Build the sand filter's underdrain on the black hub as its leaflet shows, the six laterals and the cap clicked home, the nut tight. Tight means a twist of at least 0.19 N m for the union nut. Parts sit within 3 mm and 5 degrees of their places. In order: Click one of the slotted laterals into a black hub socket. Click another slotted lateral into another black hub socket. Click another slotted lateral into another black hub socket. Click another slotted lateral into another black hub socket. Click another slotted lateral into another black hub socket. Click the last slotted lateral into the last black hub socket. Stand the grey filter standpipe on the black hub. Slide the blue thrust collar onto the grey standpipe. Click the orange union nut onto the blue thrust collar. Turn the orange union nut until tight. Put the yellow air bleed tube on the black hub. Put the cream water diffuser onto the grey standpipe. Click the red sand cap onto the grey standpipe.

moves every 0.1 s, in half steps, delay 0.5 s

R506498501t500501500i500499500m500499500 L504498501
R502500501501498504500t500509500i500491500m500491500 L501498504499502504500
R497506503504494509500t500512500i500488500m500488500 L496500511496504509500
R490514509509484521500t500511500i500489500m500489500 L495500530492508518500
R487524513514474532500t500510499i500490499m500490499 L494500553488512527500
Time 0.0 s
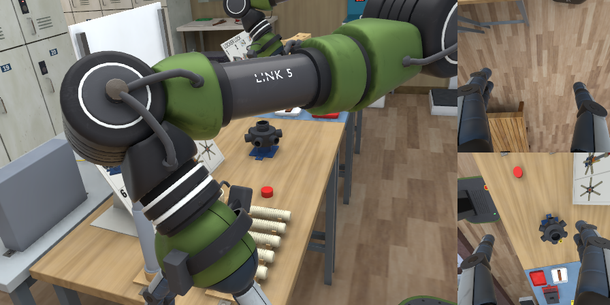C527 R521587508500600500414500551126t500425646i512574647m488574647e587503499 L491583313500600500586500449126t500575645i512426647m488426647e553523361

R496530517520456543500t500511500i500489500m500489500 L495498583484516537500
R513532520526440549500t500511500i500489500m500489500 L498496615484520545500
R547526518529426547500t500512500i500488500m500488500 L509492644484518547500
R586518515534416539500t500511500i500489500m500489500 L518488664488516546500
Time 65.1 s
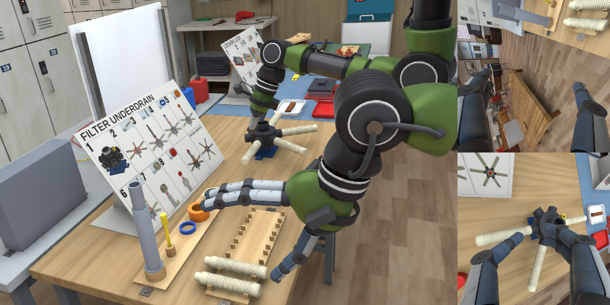C527 R510614513480580557537452580032t500475645i512524647m488524646e596564445 L499588356419556518555583488126t500575645i512426647m488426647e619548330

R475526376515404482500
R477526375515404482500
R478526377513404483500
R477524375512404481500
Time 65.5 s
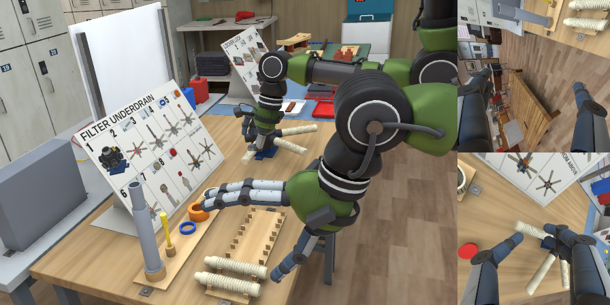C527 R505617494461577551488441580032t500475645i512524647m488524646e602564444 L499588356419556518555583488126t500575645i512426647m488426647e619548331

R480524376512404481500
R480522376512404481500
R480522376511404482500
R480520376510404481500
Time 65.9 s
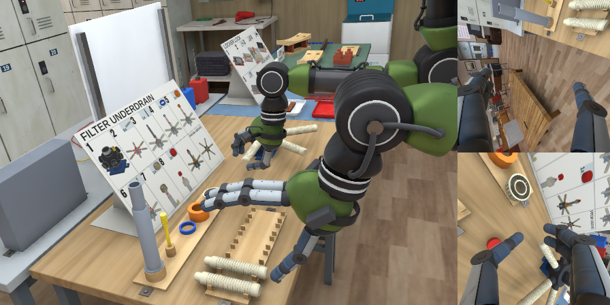C527 R500622474446577534445438556032t500475645i512524647m488524646e605563446 L499588356419556518555583488126t500575645i512426647m488426647e619548331

R481518375510404481500
R482516376509404479500
R483514378508404474500
R483512381509406472500
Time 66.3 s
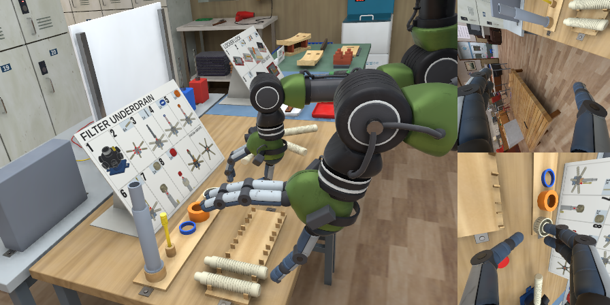C527 R497626453443582509420442514032t500475645i512524647m488524646e601564449 L499588356419556518555583488126t500575645i512426647m488426647e619548331

R485510384509408467500
R486508391509410463500
R488506399510416457500
R490504409511424455500
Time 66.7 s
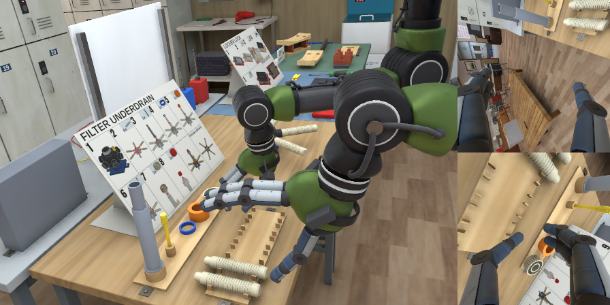C527 R493629433454587486419452467032t500475645i512524647m488524646e591564449 L499588356419556518555583488126t500575645i512426647m488426647e619548331

R493502428509440460500
R497500451507458468500
R500498472504476479500
hold
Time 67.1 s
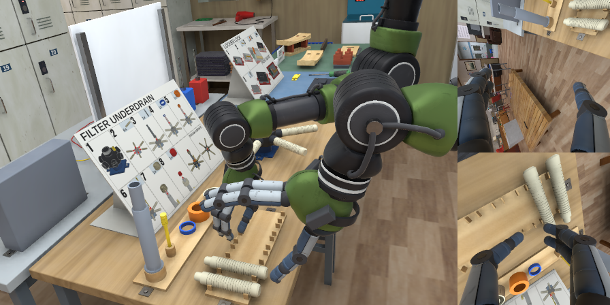C527 R491631414481595474439468427032t500475645i512524647m488524646e575563444 L499588356419556518555583488126t500575645i512426647m488426647e619548330

hold
hold
hold
hold
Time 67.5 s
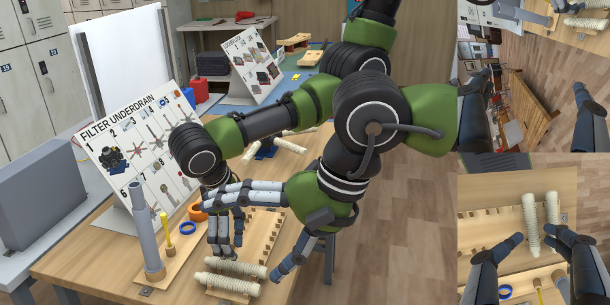C527 R491632403510597477461483410032t500475645i512524647m488524646e557557434 L499588356419556518555583488126t500575645i512426647m488426647e619548330

hold
hold
hold
R504500502
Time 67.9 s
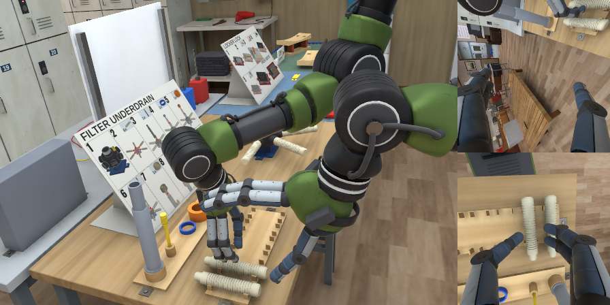C527 R491632402514597478463485408032t500475645i512524647m488524646e553555432 L499588356419556518555583488126t500575645i512426647m488426647e619548331

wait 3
R502506503
R502512503
R502524503
R502534503
R502540503
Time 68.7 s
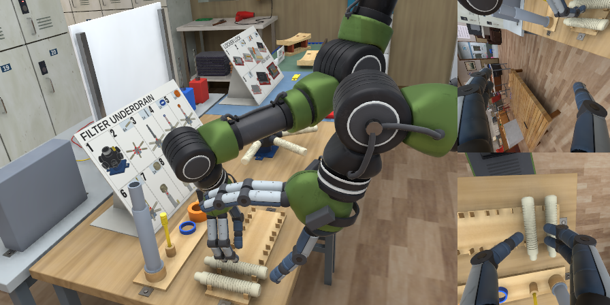C527 R491632402514597478463485408032t500475645i512524647m488524646e553555432 L499588356419556518555583488126t500575645i512426647m488426647e619548331

R501540502
R503532501
R503524501
hold
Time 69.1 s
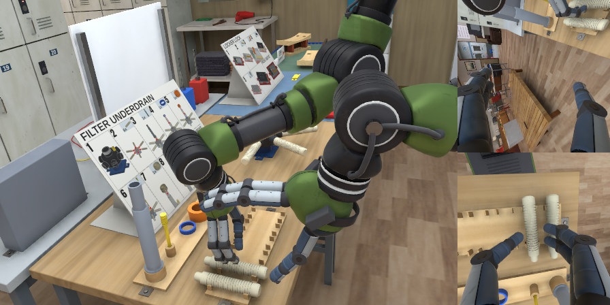C527 R491634402514597478463485408032t500475645i512524647m488524646e553555432 L499588356419556518555583488126t500575645i512426647m488426647e619548331

hold
hold
hold
Rt500503500i500496500m500496500
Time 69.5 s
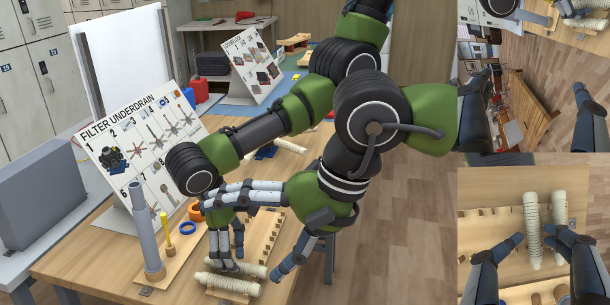C527 R491640403514597478463485408032t500475645i512524647m488524646e551553431 L499588356419556518555583488126t500575645i512426647m488426647e619548331

Rt500504500i500495500
Rt500504500m500496500
Rt500504500i500495500m500496500
Rt500504500i500495500m500496500
Rt500504500i500495500m500496500
Rt500504499i500497499m500497499
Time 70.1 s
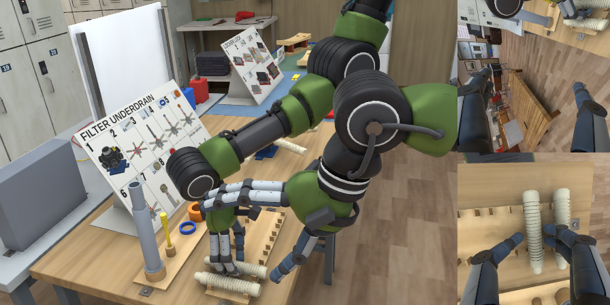C527 R491642403514597478463485408031t500475645i512523647m488523646e550553431 L499588356419556518555583488126t500575645i512426647m488426647e619548331

Rt500513495i500490496m500491497
Rt500521490i500483492m500484493
Rt500523489i500481492m500482493
R503498501i500481492m500481493
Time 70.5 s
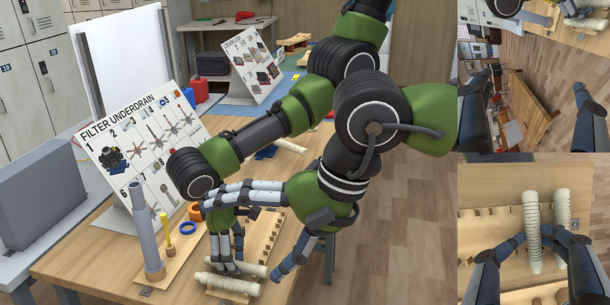C527 R491642403514597478463485408022t500480645i512518647m488519647e550553431 L499588356419556518555583488126t500575645i512426647m488426647e619548331

R503492501
R501482502
R501468506498504504500m500481492
R500458516496510509500
R499460539493528520500
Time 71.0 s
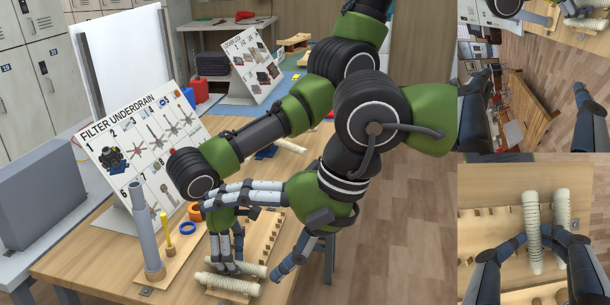C527 R491642403514597478463485408018t500482644i512517646m488518646e550553431 L499588356419556518555583488126t500575645i512426647m488426647e619548331

R497466564490544531500
R497476592485562538500
R495480613484576541500
R496482627483584539500
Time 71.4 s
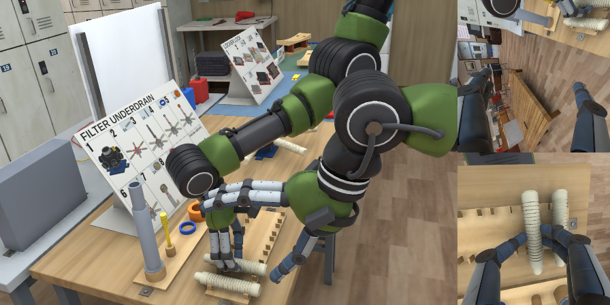C527 R491640403513597478463484409018t500482644i512517646m488518646e551554432 L499588356419556518555583488126t500575645i512426647m488426647e619548331

R496480634486590536500
R495476641486592531500
R495472645486592529500
R497468649486594529500
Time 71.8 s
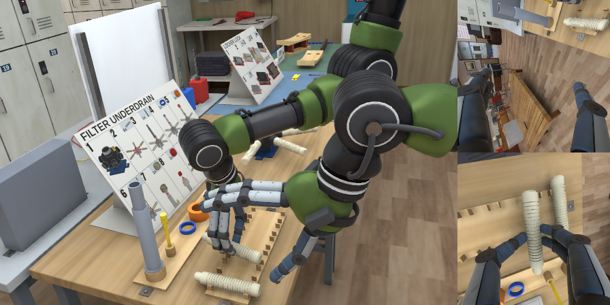C527 R489634411494596472448474419018t500482644i512517646m488518646e564560440 L499588356419556518555583488126t500575645i512426647m488426647e619548331

R498464651486594529500
R500458654485594527500
R500454657485594527500
R501452659485594527500
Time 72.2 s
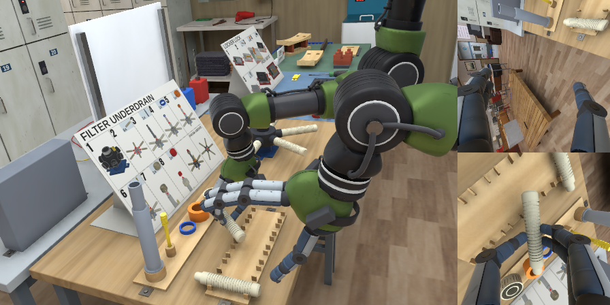C527 R488631432462589475424455454018t500482644i512517646m488518646e580564448 L499588356419556518555583488126t500575645i512426647m488426647e619548331

R501450659485594527500
R503448659485594527500
R505446663483592526500
R508446663481592527500
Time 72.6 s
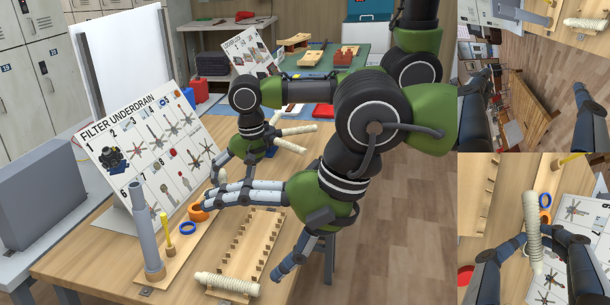C527 R486625456441580494420440500018t500482644i512517646m488518646e591564449 L499588356419556518555583488126t500575645i512426647m488426647e619548331

R509450665479592528500
R510456667476592527500
R511466669474590527500
R513480668470590524500
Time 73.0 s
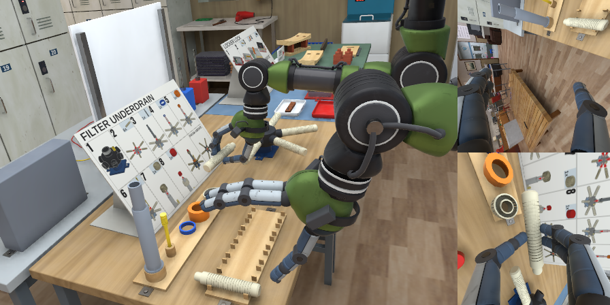C527 R486618483433572521440432543018t500482644i512517646m488518646e593564448 L499588356419556518555583488126t500575645i512426647m488426647e619548331

R515494664465588523500
R516514657460588518500t500521491i500480492
R518534649455586514500
R519554639449582508500
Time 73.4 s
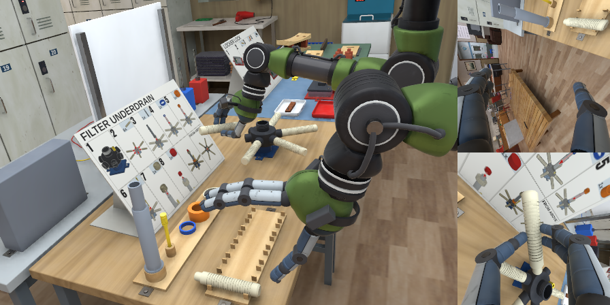C527 R487609510440566545481433572018t500482644i512517646m488518646e589564450 L499588356419556518555583488126t500575645i512426647m488426647e619548331

R519568625445578504500
R516578608442572496500
R516580588441564490500
R516574560446548487500
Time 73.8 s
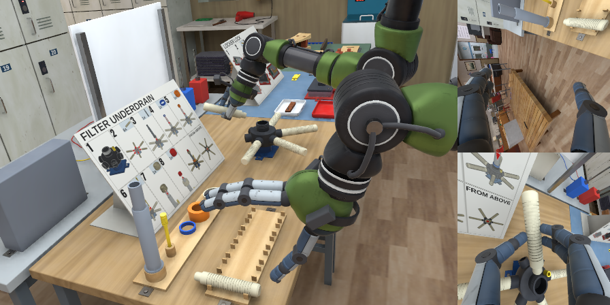C527 R489608537458570558527448581018t500482644i512517646m488518646e580563459 L499588356419556518555583488126t500575645i512426647m488426647e619548331

R519564533455534486500
R519546510471520489500
R516530496
R511514491
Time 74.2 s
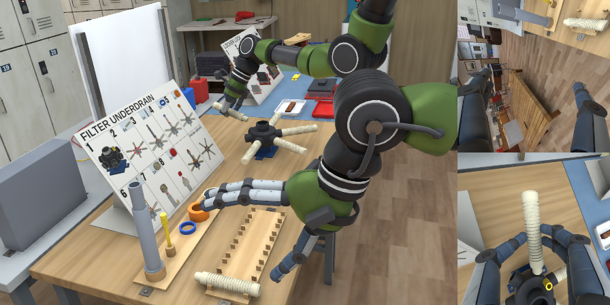C527 R492619558480585549563473573018t500482644i512517646m488518646e569557477 L499588356419556518555583488126t500575645i512426647m488426647e619548331

hold
hold
hold
hold
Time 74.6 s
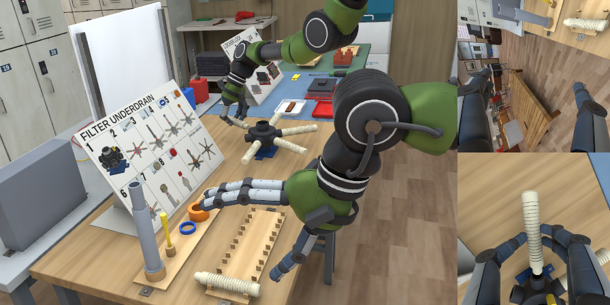C527 R495631566496596528577486562018t500482644i512517646m488518646e559546494 L499588357419556518555583487126t500575645i512426647m488426647e619548331

hold
hold
hold
hold
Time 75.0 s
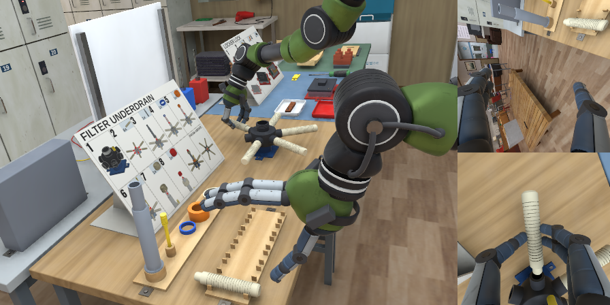C527 R496633565498597525578486561018t500482644i512517646m488518646e558545495 L499588356419556518555583488126t500575645i512426647m488426647e619548331

R502498496
R501496495
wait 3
R501498495t500520492m500480492
R505498493501502502500
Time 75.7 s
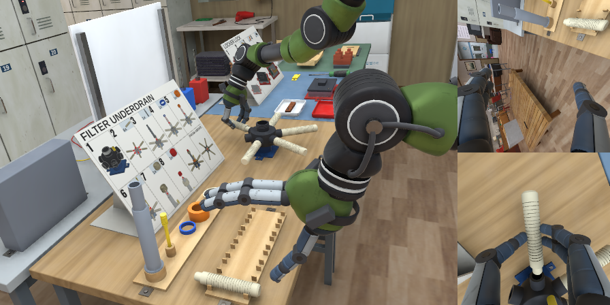C527 R496633565498597525578486561018t500482644i512517646m488518646e558545495 L499588356419556518555583488126t500575645i512426647m488426647e619548331

R507496489
R510496485
R512496484503502501500
R512498481
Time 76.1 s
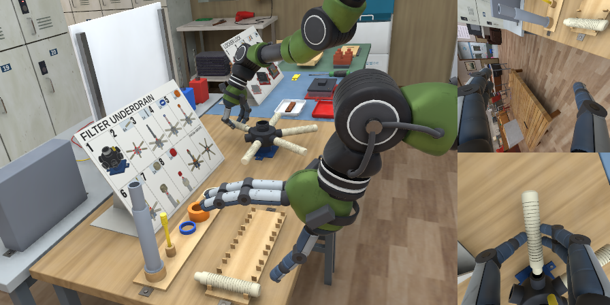C527 R496633564498597525578486561018t500482644i512517646m488518646e558546495 L499588356419556518555583488126t500575645i512426647m488426647e619548331

R510498485
R507496489
R505498493
hold
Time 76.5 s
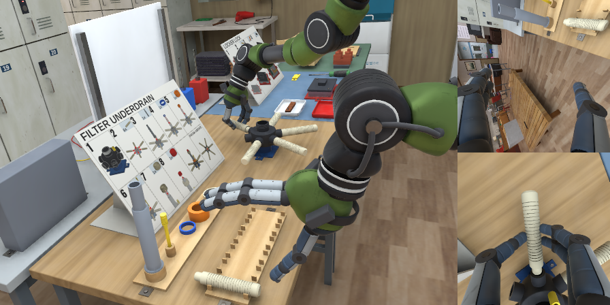C527 R497632563497597526579486560018t500482644i512517646m488517646e560548493 L499588356419556518555583488126t500575645i512426647m488426647e619548331

hold
hold
R505496493
R509496488
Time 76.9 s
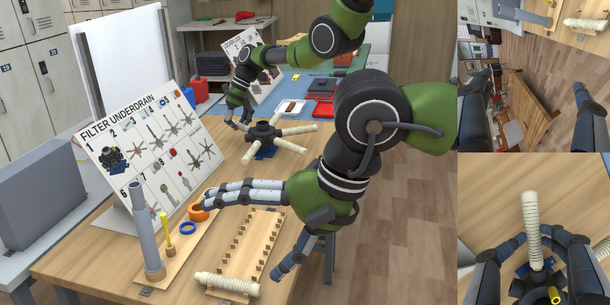C527 R499632561497596526579486560018t500482644i512517646m488517646e562550490 L499588356419556518555583488126t500575645i512426647m488426647e619548331

R513498483
R514498480
R515498478
R517500474
hold
R515500478t500522489i500482492m500482492
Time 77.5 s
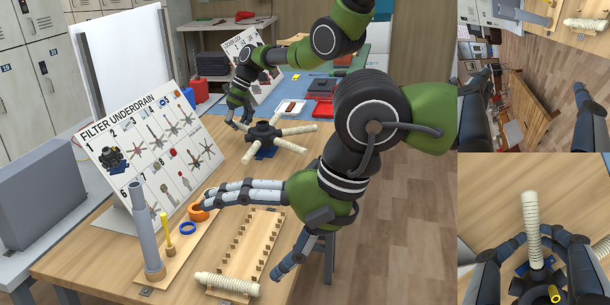C527 R499632560497596526579486560018t500482644i512517646m488517646e563551489 L499588356419556518555583488126t500575645i512426647m488426647e619548331

R508500486
R502500492
R499498498
R495498503
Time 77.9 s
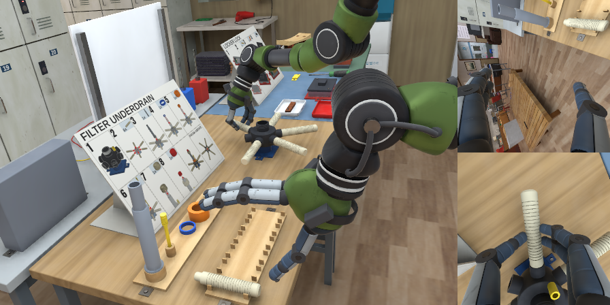C527 R500632560497596528579486560018t500482645i512517646m488517646e565553486 L499588357419556518555583487126t500575645i512426647m488426647e619548331

hold
hold
hold
hold
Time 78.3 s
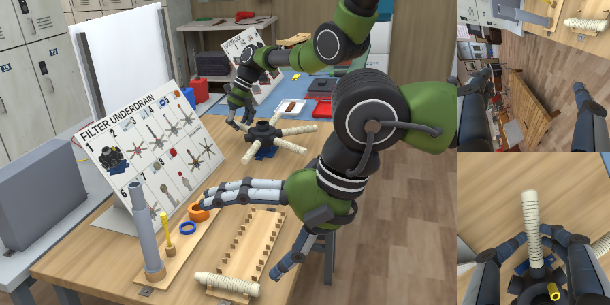C527 R500632560497596527579486560018t500482644i512517646m488518646e564553486 L499588357419556518555583488126t500575645i512426647m488426647e619547331

R498496501
hold
Rt500516494i500485495m500486495
R501496497t500506498i500495498m500495498
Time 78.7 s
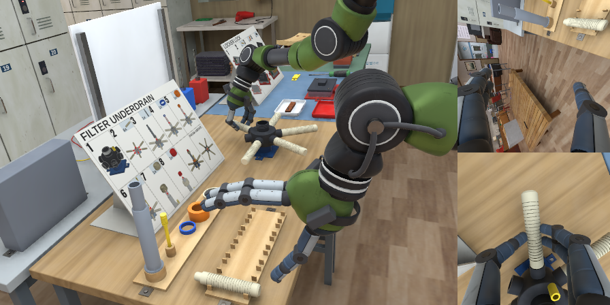C527 R500633560498596526579486560018t500482644i512517646m488518646e563551488 L499588356419556518555583488126t500575645i512426647m488426647e619548331

R502496496t500499500i500501500m500501500
R503496494t500498500i500502500m500502500
Rt500497500i500503500m500503500
Rt500497500i500503500m500503500
hold
Ri500503500
